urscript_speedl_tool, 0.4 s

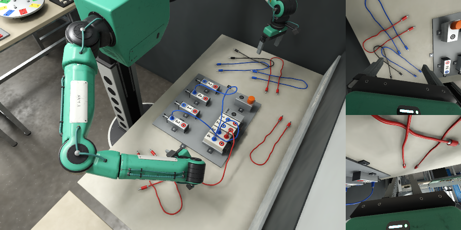R -42 876 400, -53 64 56, -72 1 -69, 34. L 472 746 928, -1 100 0, -86 -1 -51, 110. Base. Camera 956, 0 82 57, 100 1 0

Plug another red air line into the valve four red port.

speedl(in_tool([0.017, 0.020, 0.024, 0.08, -0.16, 0.07]), a=5) # right
rq_move(175) # right
speedl(in_tool([0.000, 0.000, 0.000, 0.00, 0.00, 0.00]), a=5) # left
rq_move(0) # left
set_base([0.000, 0.000, 0.000])
